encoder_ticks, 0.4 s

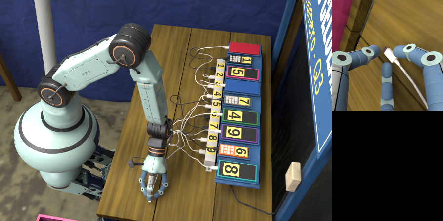R joints 27 35 128 -87 40 -13, 239 -338 18, -24 -66 -71, 24 67 -71, 23, tips 0 -21 147, 17 8 146, -17 8 146. Torso joints 243. Base. Camera 222 -912 1232, 8 61 -78, 99 -15 -1
2351,2448,3504,1063,2508,1904,23,0,-21,147,17,8,146,-17,8,146,243,0,0,2048

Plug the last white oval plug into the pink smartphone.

2351,2453,3501,1061,2508,1908,13,0,-13,147,12,7,146,-12,7,147,243,0,0,2048
